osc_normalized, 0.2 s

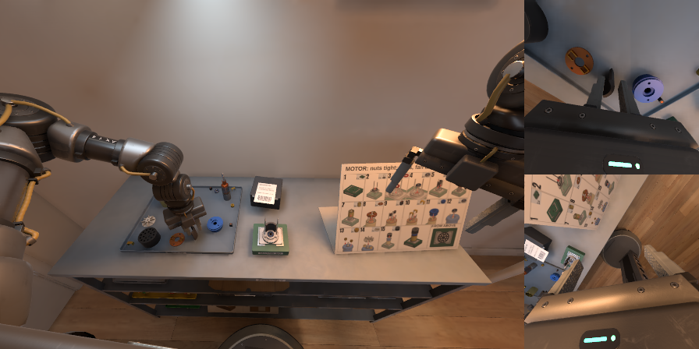R 359 -267 340, 0 0 -100, -64 -77 0, 110. L 423 277 43, 0 0 -100, 60 -80 0, 26. Base. Camera 133 9 589, 73 8 -67, 11 -99 0

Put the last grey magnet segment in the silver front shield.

[0.000, 0.000, 0.000, 0.000, 0.000, 0.000, -1.00, 0.000, 0.006, 0.003, 0.000, 0.000, -0.014, 1.00, 0.000, 0.000, 0.000]
